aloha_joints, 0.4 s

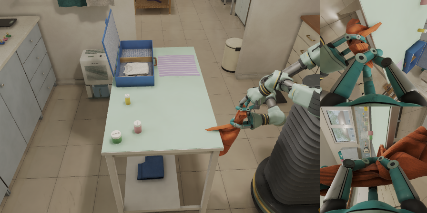R joints 41 14 -84 101 -11 -102 -31, 568 0 886, 99 0 -10, -9 50 -86, 0, tips 0 -9 143, 4 0 144, -6 0 144. L joints 105 19 -110 111 83 -73 -46, 552 0 991, 51 -19 -84, 85 23 47, 21, tips 0 -12 139, 2 17 141, 24 -9 134. Torso joints 376. Base. Camera 985 952 1855, -2 -75 -66, -100 4 -1
[1.828, 0.326, -1.927, 1.940, 1.445, -1.282, -0.800, 0.15, 0.000, -0.012, 0.139, 0.002, 0.017, 0.141, 0.024, -0.009, 0.134, 0.711, 0.242, -1.472, 1.766, -0.190, -1.774, -0.534, 0.00, 0.000, -0.009, 0.143, 0.004, 0.000, 0.144, -0.006, 0.000, 0.144, 0.376, 0.000, 0.000, 0.000]

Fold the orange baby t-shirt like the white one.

[1.838, 0.323, -1.928, 1.962, 1.450, -1.294, -0.775, 0.35, 0.000, -0.026, 0.126, -0.033, 0.019, 0.111, 0.032, 0.018, 0.115, 0.701, 0.247, -1.491, 1.801, -0.184, -1.809, -0.524, 0.24, 0.000, 0.013, 0.128, -0.027, -0.016, 0.113, 0.027, -0.016, 0.113, 0.377, 0.000, 0.000, -0.001]
